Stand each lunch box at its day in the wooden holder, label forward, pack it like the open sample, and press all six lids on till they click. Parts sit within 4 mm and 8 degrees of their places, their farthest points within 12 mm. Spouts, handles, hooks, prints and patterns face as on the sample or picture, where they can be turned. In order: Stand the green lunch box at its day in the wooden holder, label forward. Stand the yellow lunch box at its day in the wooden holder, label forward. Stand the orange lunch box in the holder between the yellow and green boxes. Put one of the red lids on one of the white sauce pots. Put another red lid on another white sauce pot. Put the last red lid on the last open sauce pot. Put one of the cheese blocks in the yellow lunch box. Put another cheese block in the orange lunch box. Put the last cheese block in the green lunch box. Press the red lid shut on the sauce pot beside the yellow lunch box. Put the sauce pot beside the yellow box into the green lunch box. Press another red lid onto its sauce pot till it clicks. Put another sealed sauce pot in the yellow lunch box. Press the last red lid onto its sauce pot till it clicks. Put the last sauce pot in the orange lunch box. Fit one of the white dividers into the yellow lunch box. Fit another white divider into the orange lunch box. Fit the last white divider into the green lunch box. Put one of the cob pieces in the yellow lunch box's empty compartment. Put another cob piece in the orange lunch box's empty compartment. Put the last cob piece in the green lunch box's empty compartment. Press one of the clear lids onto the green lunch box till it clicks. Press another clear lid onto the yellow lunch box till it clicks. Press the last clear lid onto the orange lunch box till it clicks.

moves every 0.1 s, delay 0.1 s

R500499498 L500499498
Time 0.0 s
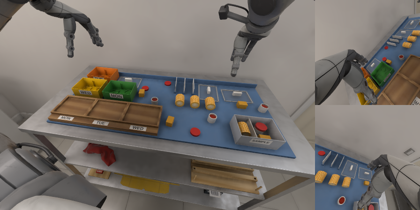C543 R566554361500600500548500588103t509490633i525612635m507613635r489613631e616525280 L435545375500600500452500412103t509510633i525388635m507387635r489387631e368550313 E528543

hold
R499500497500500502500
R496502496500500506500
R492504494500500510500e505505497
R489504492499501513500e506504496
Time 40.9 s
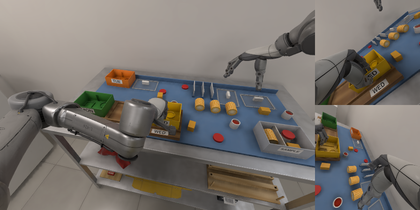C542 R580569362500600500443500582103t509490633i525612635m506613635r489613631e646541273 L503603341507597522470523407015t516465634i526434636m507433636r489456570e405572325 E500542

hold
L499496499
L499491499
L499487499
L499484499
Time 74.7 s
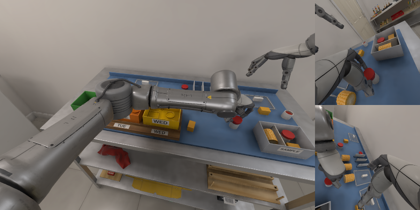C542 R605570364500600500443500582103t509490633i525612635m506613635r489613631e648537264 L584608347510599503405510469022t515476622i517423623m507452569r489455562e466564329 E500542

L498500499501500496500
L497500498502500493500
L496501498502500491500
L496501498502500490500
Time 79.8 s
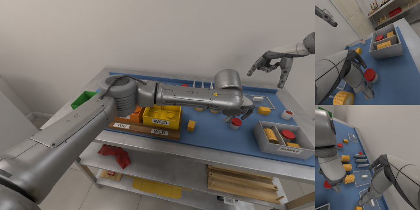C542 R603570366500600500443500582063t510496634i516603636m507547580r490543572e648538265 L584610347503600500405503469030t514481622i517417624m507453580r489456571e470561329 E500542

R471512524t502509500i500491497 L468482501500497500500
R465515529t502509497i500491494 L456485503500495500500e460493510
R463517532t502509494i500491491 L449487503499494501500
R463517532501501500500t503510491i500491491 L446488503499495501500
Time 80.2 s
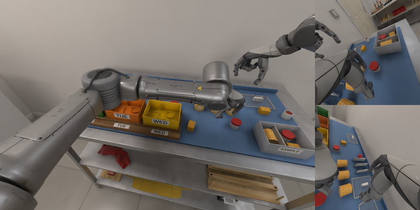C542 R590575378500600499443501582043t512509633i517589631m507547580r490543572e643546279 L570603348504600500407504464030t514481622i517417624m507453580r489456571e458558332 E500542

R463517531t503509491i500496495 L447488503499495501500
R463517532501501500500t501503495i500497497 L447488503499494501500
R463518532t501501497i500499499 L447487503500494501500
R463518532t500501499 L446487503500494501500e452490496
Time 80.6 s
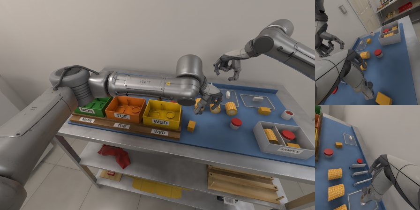C542 R575583392500600499444501583030t514518623i517582624m507547580r490543572e633554296 L548598350503600500410503456030t514481622i517417624m507453580r489456571e437556334 E500542

R463517532t500502500 L446488503499494501500
R463517532501501500500t500504503i501494499m500500499r500500499e464510532 L446487503499495501500
R463518532t500501500i499500500m500500499 L446487503499495501500
R463518532i499501500m500500501 L446488503499494501500
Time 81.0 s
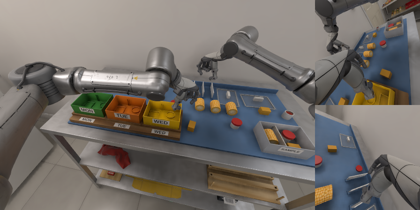C542 R559591406499600499444501583026t515520624i517578623m507547580r490543571e619559310 L525593352503600500414503448030t514481622i517417624m507453580r489456571e416553331 E500542

R465520531502501499500m500500501 L446488504500494501500
R469524528i500501500 L447488504500494501500
R475529522501501500500 L447487503499494501500
R484529514 L446488503499494501500
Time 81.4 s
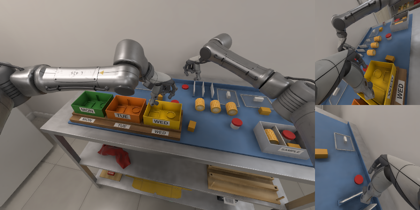C542 R545601420500600499445501584028t515520622i517581623m507547581r490543571e603563321 L503588354502600501419502441030t514481622i517417624m507453580r489456571e396549323 E500542

R492528507 L447487503499495501500e460485472
R497522502 L448487503499495501500e462483470
R500514500 L448487503500494501500
R501507499 L447488503500494501500
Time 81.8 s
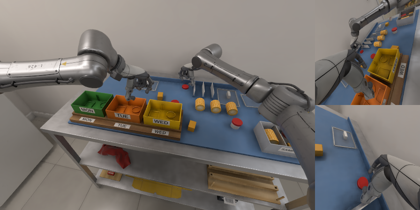C542 R542612423500600499445501584028t515520622i517581623m507547581r490543571e595568324 L480583356502600500424502434030t514481622i517417624m507453580r489456571e378543311 E500542

L448488503500494501500
R500499499 L448487503499494500500
L448487503499494500500
L449488504500494501500
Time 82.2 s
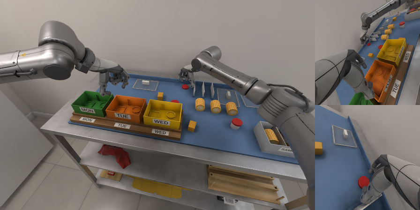C542 R542614423500600500446500584028t515520622i517581623m507547581r490543571e595570324 L457578358502600500431501428030t514481622i517417624m507453580r489456571e364538295 E500542

L449488504500494501500
L449487503500495501500
L450487503500495501500
L453489503499495501500
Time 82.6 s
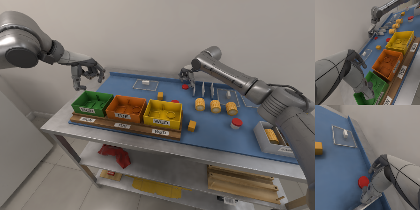C542 R542614423500600500446500584028t515520622i517581623m507547581r490543571e595570324 L434573360501600501437501422030t514481622i517417624m507453580r489456571e356533280 E500542

L460490503499495501500e494491481
L472496501500496501500
L483500500
L493501500
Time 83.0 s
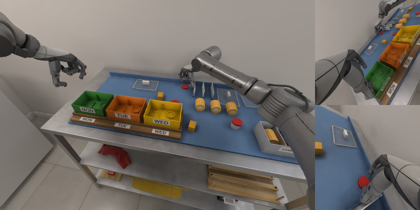C542 R542613423500600500446500584028t515520622i517581623m507547581r490543571e596570324 L419570361501600500442501419030t514481622i517417624m507453580r489456571e352529270 E500542

hold
L501499499
hold
hold
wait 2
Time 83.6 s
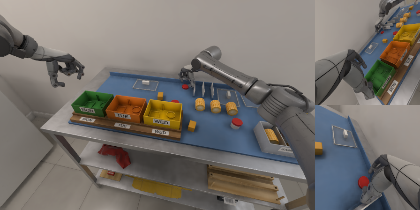C542 R542613423500600500446500584028t515520622i517581623m507547581r490543571e595570324 L418570361501600500442500419030t514481622i517417624m507453580r489456571e352528269 E500542

L502499499
R503500499 L503499499
hold
L502498498
hold
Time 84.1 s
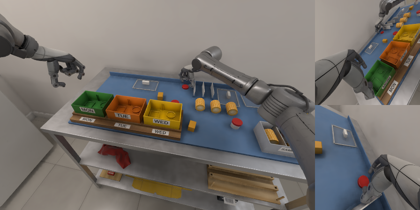C542 R543614423500600500446500584028t515520622i517581623m507547581r490543571e596570324 L418570361501600500442500419030t514481622i517417624m507453580r489456571e352529269 E500542

hold
R500503498 L501499499
R500508497501499500500
R501509498
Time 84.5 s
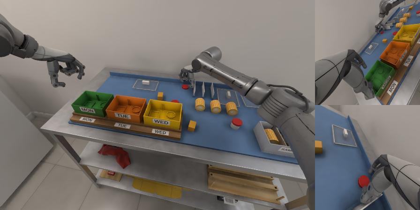C542 R542615423500600500445500584028t515520622i517581623m507547581r490543571e596570324 L418570361501600500442500419030t514481622i517417624m507453580r489456571e352528269 E500542

R502508498
R501506498
R500504499
hold
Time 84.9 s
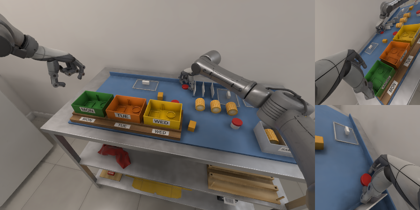C542 R542618423500600500445500583028t515520622i517581623m507547581r490543571e596572323 L418570361501600500442500419030t514481622i517417624m507453580r489456571e352529269 E500542

R501500499
hold
hold
hold
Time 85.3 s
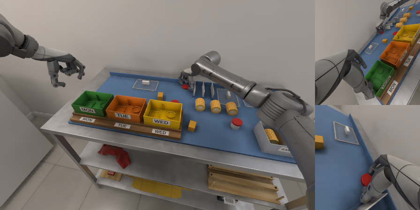C542 R542619423500600501445500583028t515520622i517581623m507547581r490543571e596573323 L418570361501600500442500419030t514481622i517417624m507453580r489456571e352529269 E500542

Rt500503500i500497500
Rt501505500i500495500
L501499499
Rt500501500i500498500
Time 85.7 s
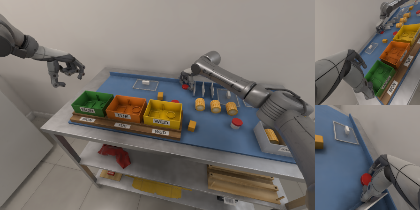C542 R543619423500600500445500583023t515523622i517578623m507547581r490543571e596573323 L418570361501600500442500419030t514481622i517417624m507453580r489456571e352529269 E500542

Rt500502499i500498499m500500499
Rt500504499i501495499m500500496r500500497
Rt500505499
Rt500505499m500500497r500500497
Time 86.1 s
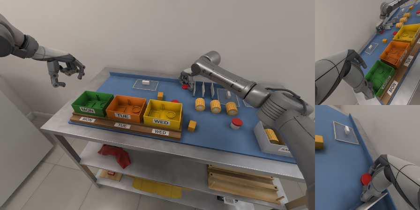C542 R543619423500600500445500583022t515523622i517577623m507547578r490543569e596573323 L418570361501600500442500419030t514481622i517417624m507453580r489456571e352529269 E500542

Rt500505499i500495499m500500497r500500497
Rm500500497r500500497
Rm500500497r500500497
R501495498m500500497r500501497
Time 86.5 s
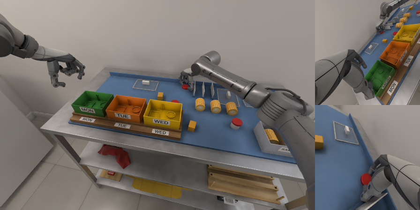C542 R543619423500600500445500583022t515523622i517576623m507547574r490543565e596573323 L418570361501600500442500419030t514481622i517417624m507453580r489456571e352529269 E500542

R501487498
R504477497m500501497
R508467495r499501499e507481501
R518464489
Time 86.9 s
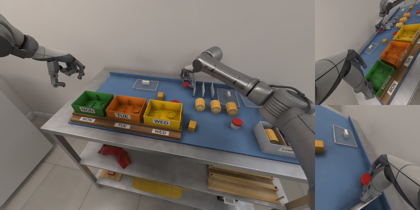C542 R544612422500600500445500583022t515523622i517576624m507548570r490544563e597570323 L418570361501600500442500419030t514481622i517417624m507453580r489456571e352529269 E500542

R531468482500500501500
R542480476500500501500
R547492473501500501500
R549499472
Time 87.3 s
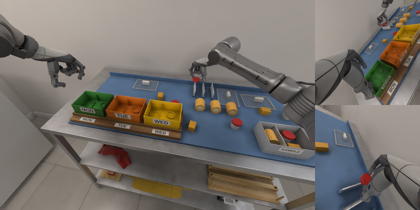C542 R557601415499600502445498584022t515523622i517576624m507548570r489545562e610564317 L418570361501600500442500419030t514481622i517417624m507453580r489456571e352529269 E500542

R549502472500500501500
R549503472500500501500
R549503472501500501500e533496467
R549503471
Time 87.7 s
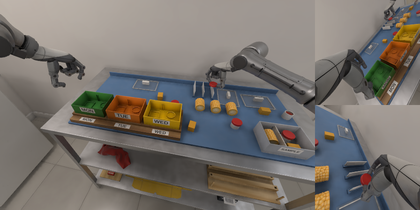C542 R578602403498600504445496584022t515523622i517576624m507548570r489545562e627565303 L418570361501600500442500419030t514481622i517417624m507453580r489456571e352529269 E500542

R548503471500500501500
R548503472500500501500
R548502473500500501500
R548502472500500501500
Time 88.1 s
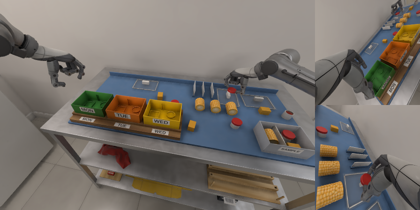C542 R598603391497600505445494584022t515523622i517576624m507548570r489545562e640562287 L418570362501600500442500419030t514481622i517417624m507453580r489456571e352529269 E500542

R547502472501500501500
R547502472
R547502472500500501500
R547502472500500501500e510485473
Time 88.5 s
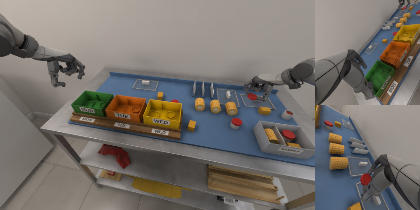C542 R619604379496600506445492583022t515523622i517576624m507548570r489545562e648557271 L418570362501600500442500419030t514481622i517417624m507453580r489456571e352529269 E500542

R547502473501501501500
R547501473
R545502473500500500500
R540502476500500500500
